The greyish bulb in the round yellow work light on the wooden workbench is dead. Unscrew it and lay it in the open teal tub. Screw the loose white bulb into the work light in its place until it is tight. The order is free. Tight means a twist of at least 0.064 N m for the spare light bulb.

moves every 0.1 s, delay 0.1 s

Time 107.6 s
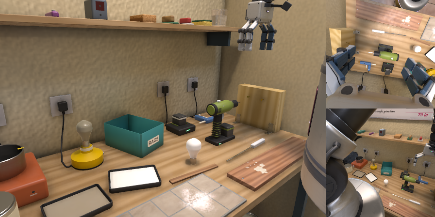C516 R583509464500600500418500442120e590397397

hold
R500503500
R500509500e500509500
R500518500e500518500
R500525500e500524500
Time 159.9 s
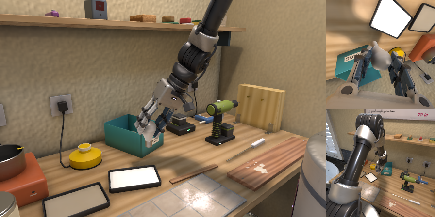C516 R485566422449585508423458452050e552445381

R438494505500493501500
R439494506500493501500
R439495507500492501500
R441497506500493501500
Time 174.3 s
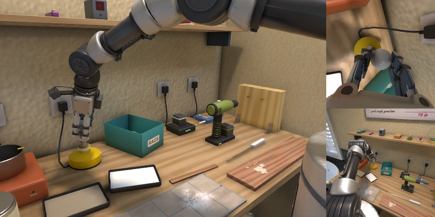C516 R434569427474588540497458591050e520480369

R500500500501500500500
hold
hold
hold
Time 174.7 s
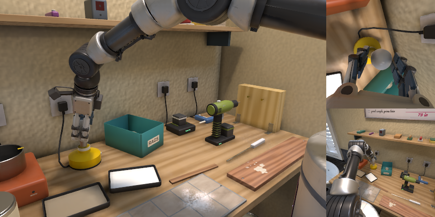C516 R434569427474588540497458591066e519480369

R500500500500494499500
R500500500500487496500
R500499500502476493500
R499499499503466491500
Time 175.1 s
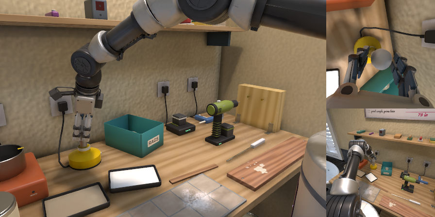C516 R434569427472589537484458589066e520480369

R499499499504460491500
R499500500506457491500
R499500500508455493500
R500500500509454494500
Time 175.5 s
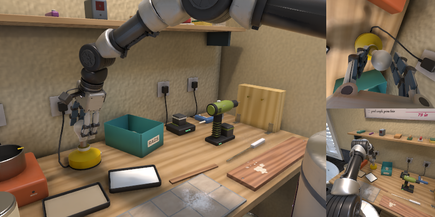C516 R434568426466590526434457562066e522479373

R501499500510454495500
R500500500510454497500
R500500500511455499500
R500500501512456501500
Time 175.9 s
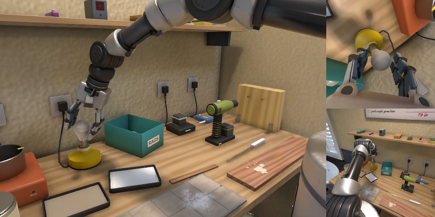C516 R434568426458590513410458503066e524479377

R500500500511459504500
R500500500510463505500
R501501501508471505500
R500500500506481504482
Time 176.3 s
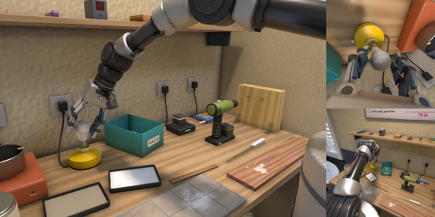C516 R434568427450587501425457449066e527480381

R500500500503491502500
hold
hold
R500500500500500500500
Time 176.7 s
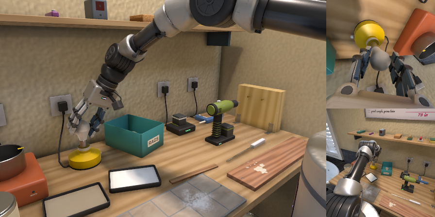C516 R434568427448585498433458439051e528481383

hold
hold
hold
R499501500499504499500
R499502500497511498500
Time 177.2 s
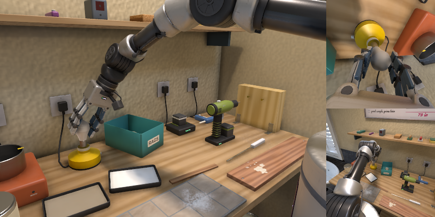C516 R434568427448585498433458439050e528481383

R499503500494520496500
R499503500492528495500
R500503500490534495500
R500503500489538497497
